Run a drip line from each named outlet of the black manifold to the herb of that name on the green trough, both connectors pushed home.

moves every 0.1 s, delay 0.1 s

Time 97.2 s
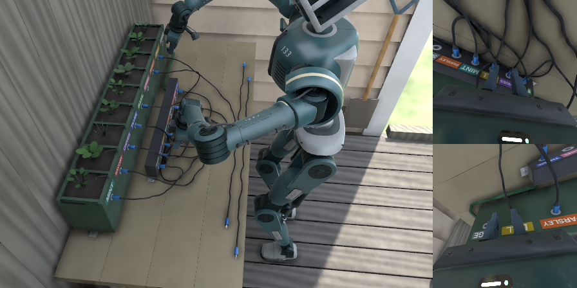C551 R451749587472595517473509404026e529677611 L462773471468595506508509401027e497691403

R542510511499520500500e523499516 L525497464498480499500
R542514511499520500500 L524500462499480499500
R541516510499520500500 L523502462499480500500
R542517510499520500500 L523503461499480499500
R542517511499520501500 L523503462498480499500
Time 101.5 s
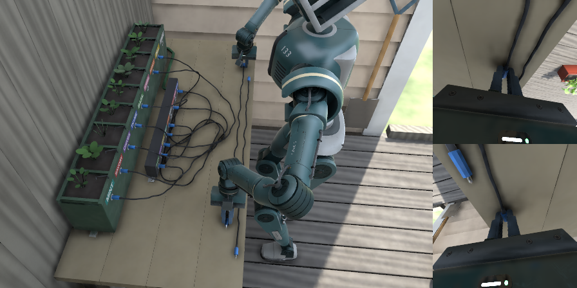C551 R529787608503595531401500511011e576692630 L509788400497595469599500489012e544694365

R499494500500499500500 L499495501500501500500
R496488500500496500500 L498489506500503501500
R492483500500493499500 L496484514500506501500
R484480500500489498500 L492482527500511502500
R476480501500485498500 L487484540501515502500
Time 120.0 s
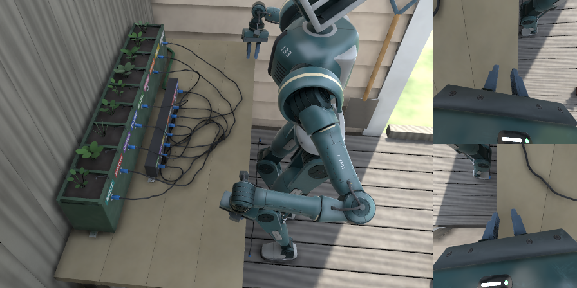C551 R541773603490595472402486489026e618734601 L518773397496595530594513468027e595725377

R539509494492508497500 L540510496507492495500
R539509492493506497500e525498470 L540510499506494495500e530508529
R539510491493505497500 L540511500506495496500e528510532
R538513491494505497500 L538512502506496496500e526504528
R534515491494504497500 L536515502505496496500
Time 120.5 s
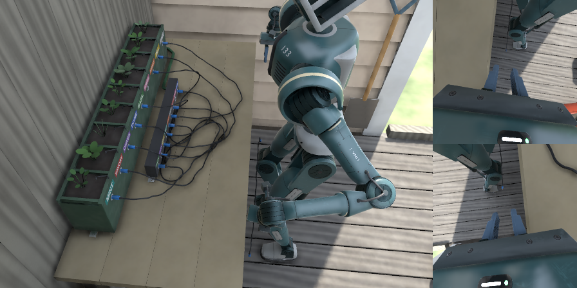C551 R561778601489591459401491505026e632733586 L538778396498591542598509484027e612728391

R526520491495503498500 L527521502504497497500
R518527492497502499500 L519528503503498498500
R509534492498501500500 L510534505e500518519
R503539493 L504538507501500500500e495525521
R500541493499500501500 L501541508501500501500e493522516
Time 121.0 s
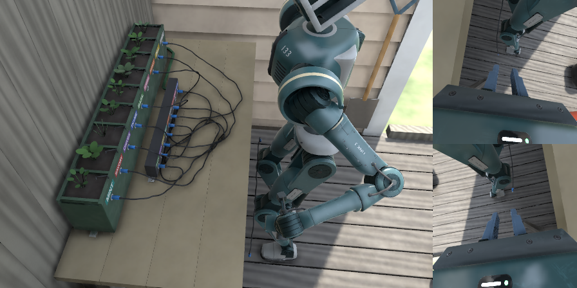C551 R573790596489588453401494511026e638732576 L551790397500588548599506489027e619730401

R500541493 L501541507501500501500e494515510
R500540493499500501500 L501541506501500501500e493514508
R500540493499500501530 L501540507501500501530e491513508
R498539492500500502500 L500539509e491514509
R496537489 L499537511500500501500e491514509
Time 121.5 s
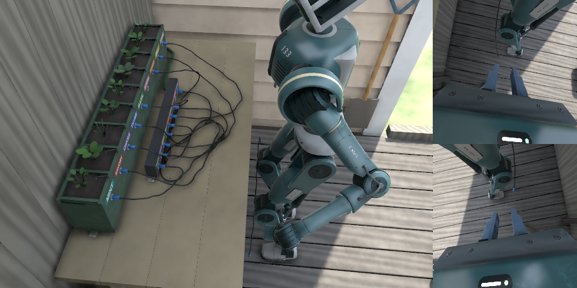C551 R573811592488586451401492511032e633739573 L552811401499587550599508489027e615739407

R494534486500500501500 L497535515500500502500e491514510
R492532484500500501500 L495532518e491513512
R490530482500500502500 L494530521500500501500e491513513
R489529480 L494529521500500501500e491513513
R490529480501500501500 L494529522500500502500e491512513
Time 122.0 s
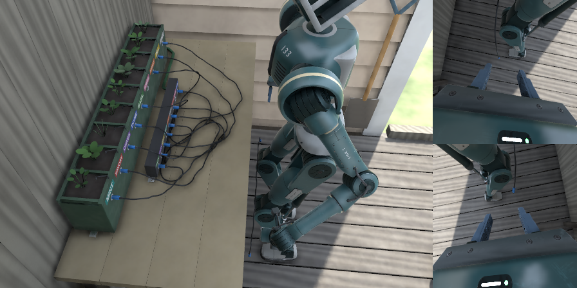C551 R569829585485586451401489511056e628746568 L550829409497586551599510489057e610746412

R490529481501500501500 L494529522e490512513
R489529480501500502500 L494529522500500501500e488512514
R489528481 L494528521500500501500
R491525483500500501500 L495525519500500501500
R493521486500500501500 L496521516500500501500
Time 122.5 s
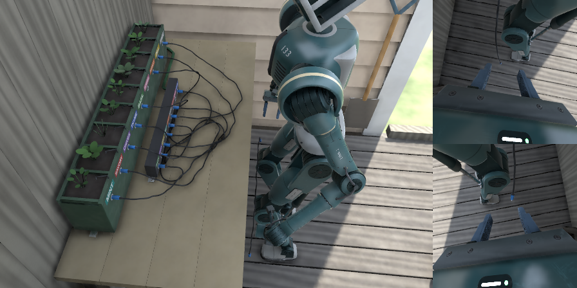C551 R564844574483586451401487511056e621752563 L547844421495586551599512489057e604752419

R495514491 L497514510
R497507494e495504494 L498508505500500501500
R498503498 L499503502
hold
hold
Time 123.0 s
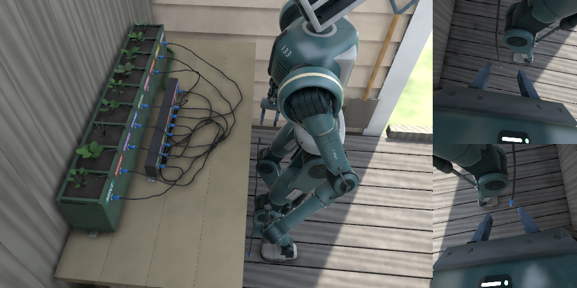C551 R561851569483586451402486511056e616755561 L546851426494586551598514489057e601755421

hold
R499502500500502500488 L498502502500500500488
R497505499499504499500 L496505505
R494510496497507497500 L493511510
R491514494496510496500 L491516513
R489516493496512495500 L489519516
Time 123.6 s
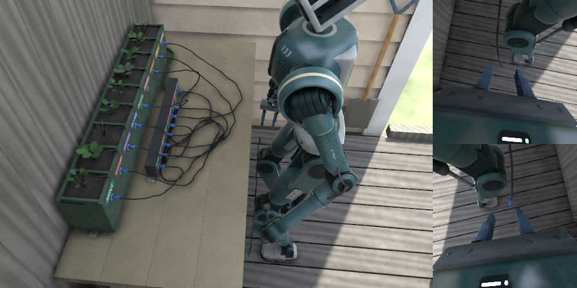C551 R560853569482585451402488517044e614756561 L545853428494586551598514489045e599756422

R488517493496513495500 L489519517e482510512
R489517493496511496500 L490519516
R490517493496509497500 L491518515
R493516493498506498500 L494517512
R495514492 L497515510
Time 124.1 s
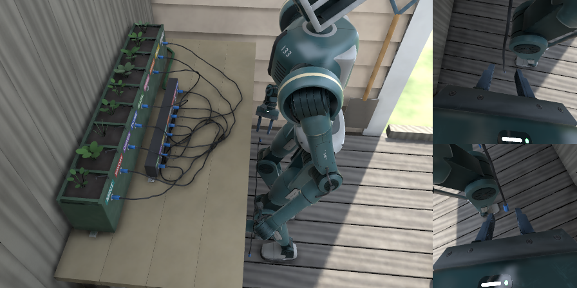C551 R555862565478583448407498536044e605761560 L539863436494586551598514489045e590761427

R496514491 L499514509
R496513492500500500500 L499514509
R497513492 L499514508
R497512492 L499513508
R497510494 L500509505
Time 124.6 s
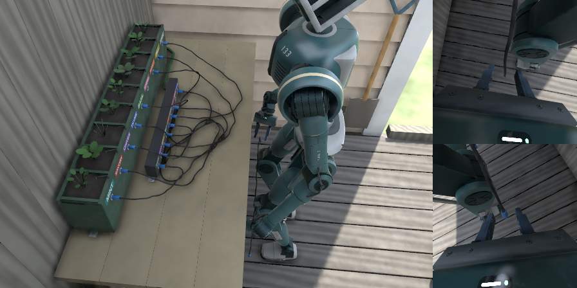C551 R552869561477582448408499538044e598763560 L538871441494586551598514489045e583763429

R498506497 L499506503
hold
hold
R500500500 L500500500
R500500500500500500460 L500500500500500500460
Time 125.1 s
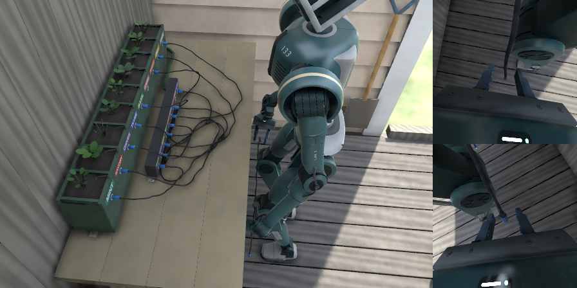C551 R551872559477582448408499538044e595764560 L538874442494586551598514489045e580764429

R500500500500500500460 L500500500500500500460
R500500500500500500460 L500500500500500500460
R500500500500500500465 L500500500500500500464
hold
hold
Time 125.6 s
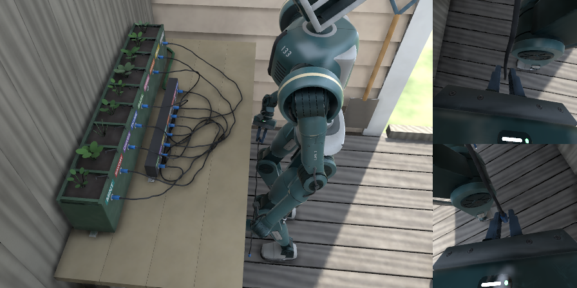C551 R551872559477582448408499538013e595764560 L538874442494586551598514489013e580764429

hold
hold
hold
hold
hold
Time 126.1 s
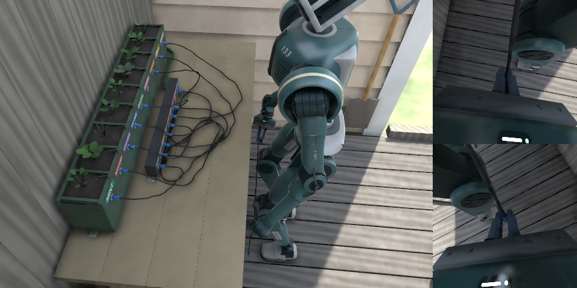C551 R551872559477582448408499538011e595764560 L538874442494586551598514489004e580764429

hold
hold
hold
hold
hold
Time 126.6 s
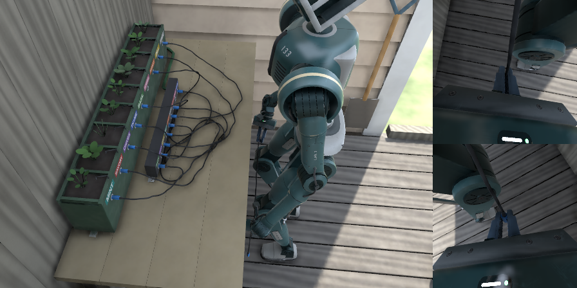C551 R551872559477582448408499538011e595764560 L538874442494586551598514489004e580764429

hold
B493500500
B480500500
B463500500
B450500500
B443500499
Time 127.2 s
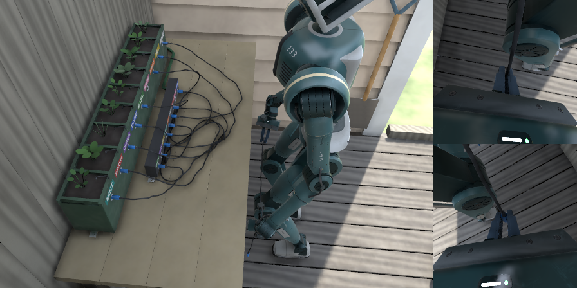C551 R558872558478582448408499538011e602764559 L545874442494586551598514489004e587764429

B442500499
B448500500
B458500500
B474500500
hold
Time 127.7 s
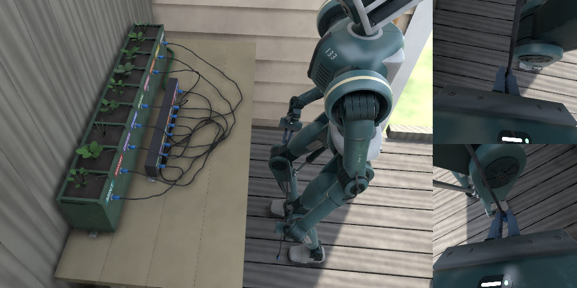C551 R586872555477582448408498539011e629764556 L573874439493586551598514489004e614764426

hold
hold
hold
hold
hold
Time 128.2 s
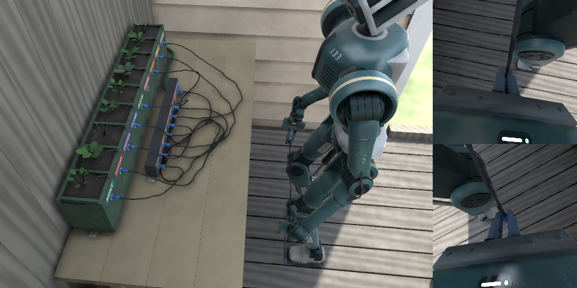C551 R588872555477582448408499538011e632764556 L574874438494586551598514489004e616764425

L500500500
hold
R499498500 L499498500
R497496500500499500500 L498496500
R494490500501496501500 L495489501
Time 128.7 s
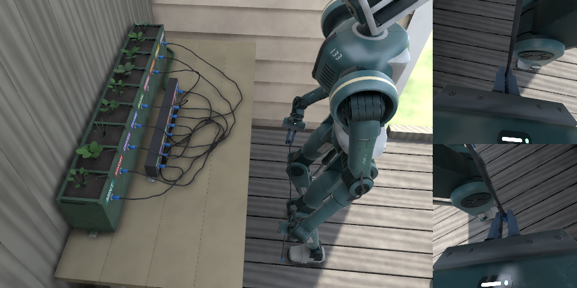C551 R588872555477583448408499538011e632763556 L574873438494586551598514489004e616764425

R490483500502494501500 L491482501499500499500
R487476500503492501500 L487474500498500498500
R483470500503491502500 L484468500
R481467501503489502500e512497499 L483464501499500498500e513496500
R480465500503489502500 L482463501499500498500e510497501
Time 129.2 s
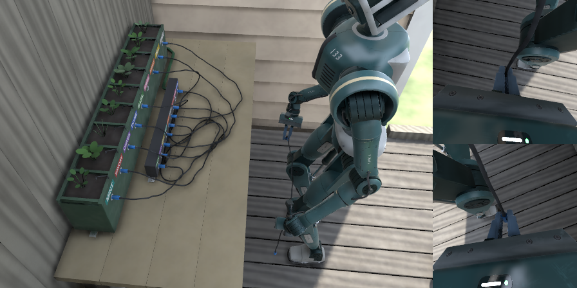C551 R583862555481584449404496528011e638762555 L569863439495587549599512488004e623762424

R481464499503490501500 L482461500498500498500e508497500
R484463498503492501500 L485460499498500498500e508497497
R487460496502495500500 L488457498498500498500e508497495
R489456494502497499500 L490454496498500498500e508497494
R491455492502498497500 L492452496498500497500e506496494
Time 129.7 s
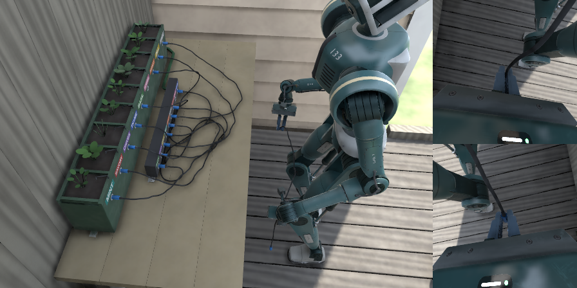C551 R574842555487587452401492512011e643760555 L561842438498589546599508488004e628760424

R492453491502499497500 L493450495498500497500e504497493
R493453491502500497500 L494450495498500497500e502498492
R493453491502501497500 L494450494498500497500e498499490
R492454490502500497500e498500506 L492450493498500497500e494497477
R491455489502499497500e496499522 L491451492498500498500e490492460
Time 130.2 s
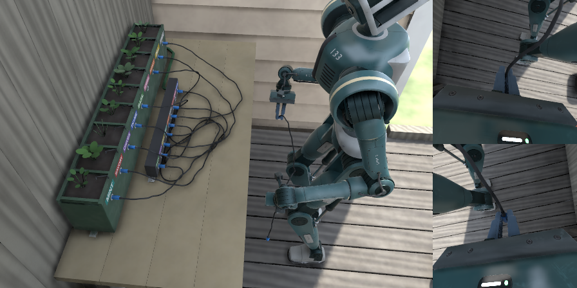C551 R570818551492589456401497511011e646759554 L557817436502591542599503488004e630759420

R490459487502498498500e492499534 L490453490497500498500e484488449
R488462484502497498500e485499535 L489453487497500497500e478484446
R486464481502496498500e476501533 L486453483497500497500e472479444
R485466480502495499500e469501531 L486455482497500497500e470473445
R485467479502494499500e464501528 L485456481497500498500e468467447
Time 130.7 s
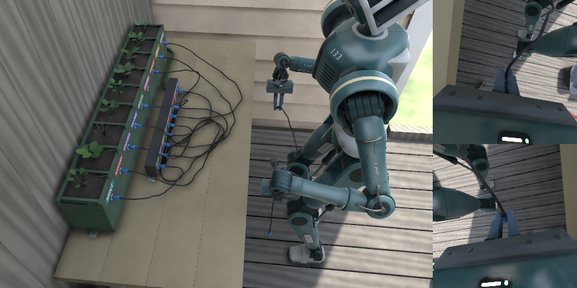C551 R564797543498592460400501507011e640759569 L552792429506593537599498489004e621752395

R485467479502494499500e458500525 L486455481497500498500e468460450
R485467480502495499500e454498522 L486454481497500498500e468454454
R486469481502495499500e453496519 L487454482497501498500e470449459
R488472483502496499500e457495514 L489455486497501498500e474447465
R491474485502497500500e461495510 L492454489e479454475
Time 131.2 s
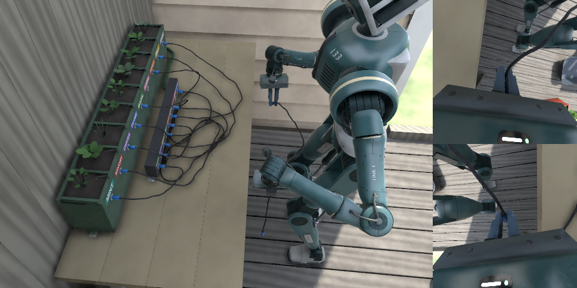C551 R557780533503593465400502497011e619758581 L545768420510594531599493488004e605731370

R493477487501497500500e467494508 L494454492499500499500e484458481
R495480489501497500500e470493507 L496454494499501500500e487466487
R496481490502498500500e471491506 L497454495e488472492
R496481490502498500500e471491505 L498454496499501500500e488478494
R496480490501498500500e471490504 L498455495499501500500e488476495
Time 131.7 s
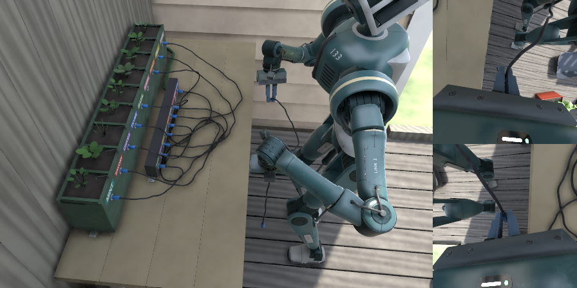C551 R553768526505595468400502492011e601755585 L542744416511595528599492487004e597711361

R496481490501498500500e471489503 L498455495499501500500
R496481490502498501500e471487502 L498454496499501500500
R497482490502497501500e472487500 L498456496498501500500
R497483492e476488500 L498461496499501501500
R497486493501498500500e479489500 L499468497
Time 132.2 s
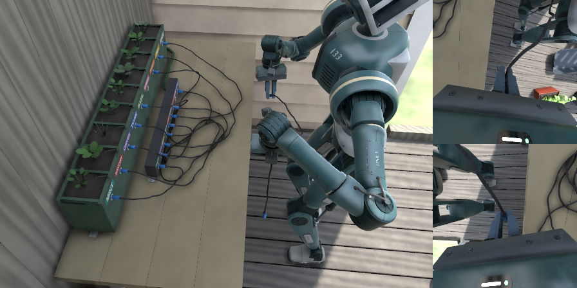C551 R552758521505596472401501487011e586749586 L540721413511596526599492486004e591696358

R498491495e485490502 L499478498
R499495497e491492504 L499488499499500500500
Re496495504 L500495500
hold
L500500500
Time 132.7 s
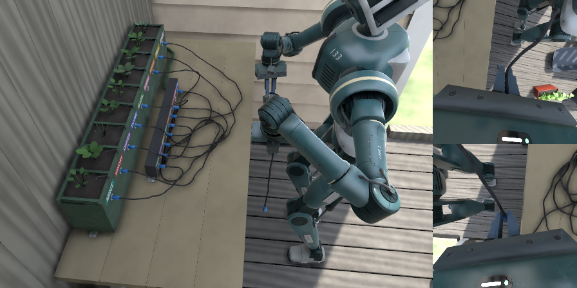C551 R551754519505596473401502486011e579744587 L540710412511596525599493486004e590687358

hold
hold
hold
hold
R499500500 L499501500
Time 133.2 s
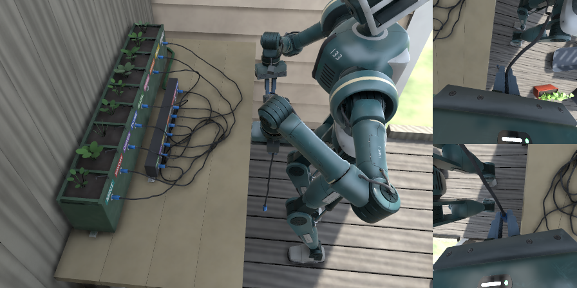C551 R551754519505596473401502486011e579744588 L540710412511596525599493486004e590687358

hold
hold
hold
hold
B505500500
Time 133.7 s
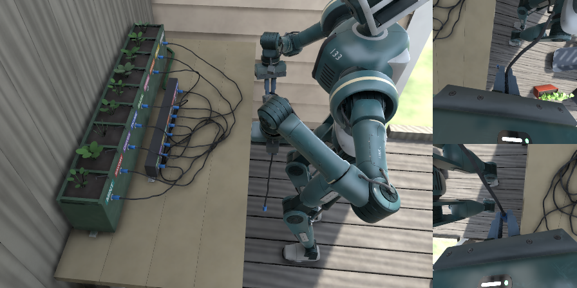C551 R551754519505596473401502486011e579744588 L540711412511596525599493485004e590687358

B517500500
L499500500 B533500500
B547500499
B556500499
B558500499
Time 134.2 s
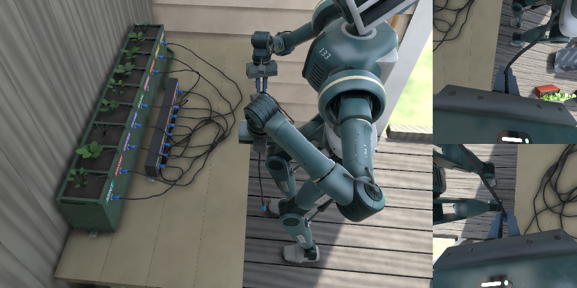C551 R539754520505596473401501486011e567744589 L529711414511596525599493485004e578687360

B553500499
B542500499
B527500500
hold
hold
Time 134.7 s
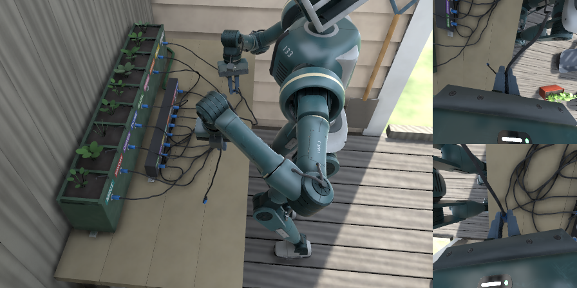C551 R515754523506596473401502486011e543744592 L503711417511596525599492485004e554687362

hold
hold
hold
hold
hold
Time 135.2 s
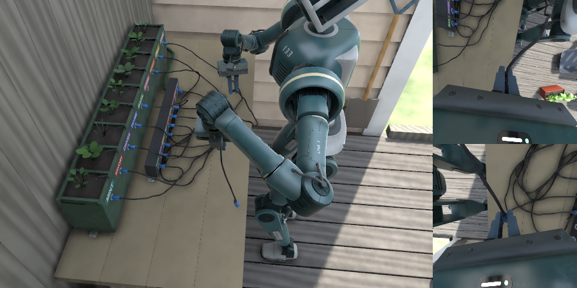C551 R515754523505596473401502486011e543744592 L504711417511596525599493485004e554687362

hold
hold
hold
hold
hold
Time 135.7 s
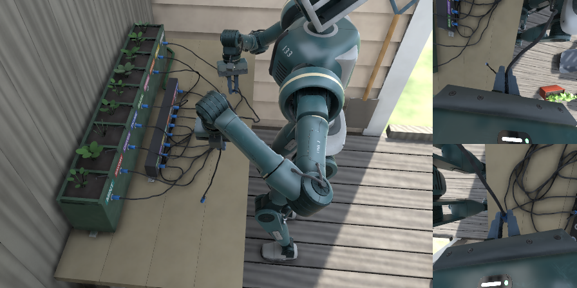C551 R515754523505596473401502486011e543744592 L504711417511596525599493485004e554687362

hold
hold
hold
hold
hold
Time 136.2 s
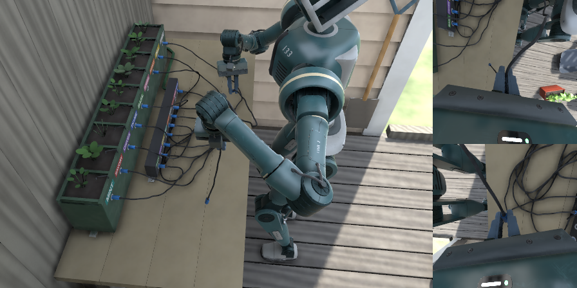C551 R515754523505596473401502486011e543744592 L504711417511596525599493485004e554687362

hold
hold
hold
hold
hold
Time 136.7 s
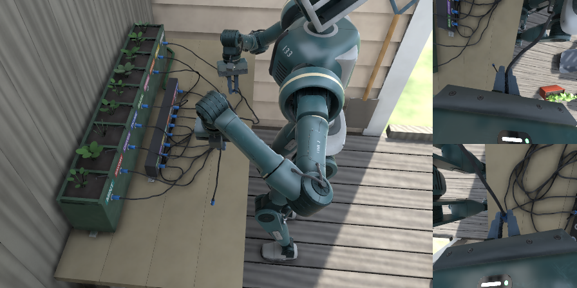C551 R515754523505596473401502486011e543744592 L504711417511596525599493485004e554687362

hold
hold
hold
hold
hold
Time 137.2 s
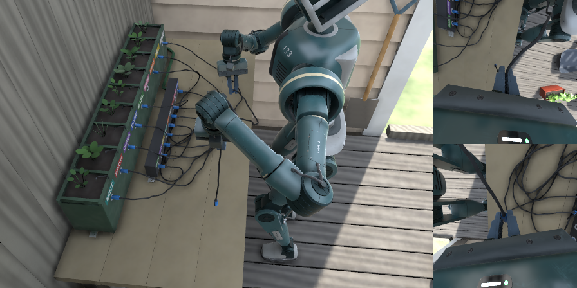C551 R515754523505596473401502486011e543744592 L504711417511596525599493485004e554687362

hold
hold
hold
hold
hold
